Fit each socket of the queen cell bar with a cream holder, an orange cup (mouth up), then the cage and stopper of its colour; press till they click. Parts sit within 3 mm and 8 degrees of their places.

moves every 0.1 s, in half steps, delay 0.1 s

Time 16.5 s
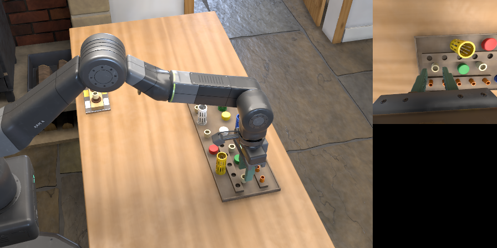C545 R541745452499600500470500596033e454654456

R497498501
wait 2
R498516499
R497534501
R496532501
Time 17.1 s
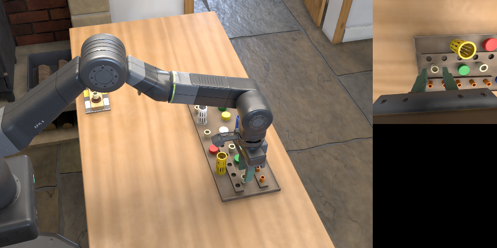C545 R541747452500600500470500596033e454655456

R496518501
R498506499
hold
hold
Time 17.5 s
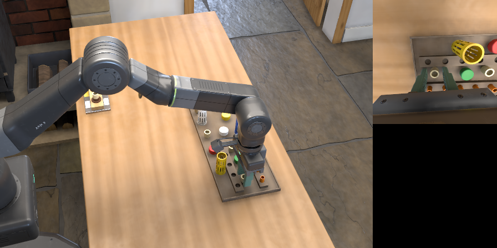C545 R541751452499600500470500596033e455656456

R497498501501500498467
hold
hold
R498498499
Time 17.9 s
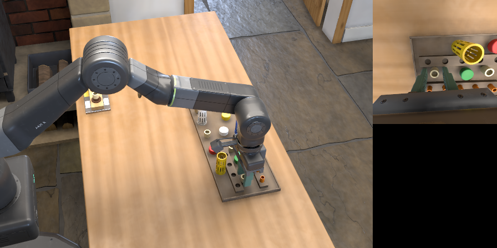C545 R541751452500600500470500596027e455656456

hold
hold
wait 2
R497478501
R497456501
